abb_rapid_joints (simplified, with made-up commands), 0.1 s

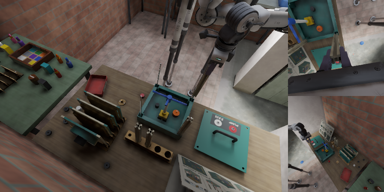R joints -88 101 69 133 68 98 42, 546 108 308, 0 0 -100, -100 0 0, 22. Torso joints 669. Base. Camera 1059 35 748, -50 -22 -84, -45 89 3
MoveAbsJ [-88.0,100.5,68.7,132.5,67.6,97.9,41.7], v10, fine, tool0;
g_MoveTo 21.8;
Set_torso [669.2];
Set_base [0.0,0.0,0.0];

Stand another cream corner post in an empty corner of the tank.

MoveAbsJ [-88.4,97.9,74.1,135.1,73.0,95.3,41.2], v300, fine, tool0;
g_MoveTo 11.8;
Set_base [0.1,0.1,0.0];
